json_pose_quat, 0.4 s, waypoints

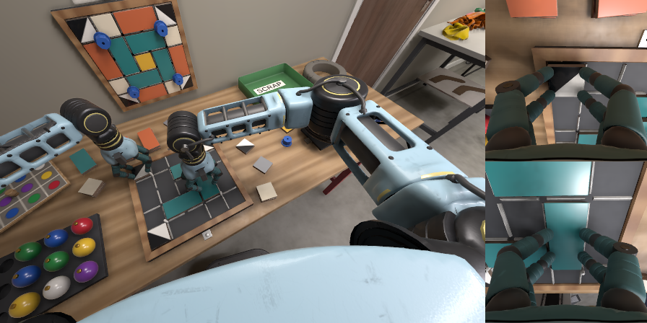R 387 41 42, 0 0 -100, 26 -97 0, 32, tips 19 -23 130, 19 25 131, -19 24 131, -19 -23 131. L 483 245 42, 0 0 -100, 26 -97 0, 32, tips 19 24 130, 19 -24 131, -19 -24 131, -19 24 131. Base. Head -14 57. Camera 122 -15 532, 52 -13 -84, -25 -97 0
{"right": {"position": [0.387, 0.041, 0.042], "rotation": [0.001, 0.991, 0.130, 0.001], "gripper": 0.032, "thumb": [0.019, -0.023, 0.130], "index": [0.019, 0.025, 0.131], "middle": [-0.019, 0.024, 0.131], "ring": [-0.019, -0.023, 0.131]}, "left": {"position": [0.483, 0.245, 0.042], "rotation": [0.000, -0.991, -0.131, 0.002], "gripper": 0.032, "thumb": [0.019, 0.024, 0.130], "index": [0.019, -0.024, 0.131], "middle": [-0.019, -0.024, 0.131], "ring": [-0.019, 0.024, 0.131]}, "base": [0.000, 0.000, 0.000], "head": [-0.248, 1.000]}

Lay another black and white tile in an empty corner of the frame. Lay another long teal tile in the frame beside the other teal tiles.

{"right": {"position": [0.386, 0.040, 0.035], "rotation": [0.001, 0.991, 0.131, 0.000], "gripper": 0.017, "thumb": [0.019, -0.007, 0.124], "index": [0.019, -0.002, 0.120], "middle": [-0.019, -0.004, 0.120], "ring": [-0.019, 0.003, 0.120]}, "left": {"position": [0.483, 0.245, 0.035], "gripper": 0.017, "thumb": [0.019, 0.006, 0.124], "index": [0.019, 0.005, 0.119], "middle": [-0.019, 0.005, 0.119], "ring": [-0.019, -0.005, 0.119]}, "head": [-0.246, 0.999]}
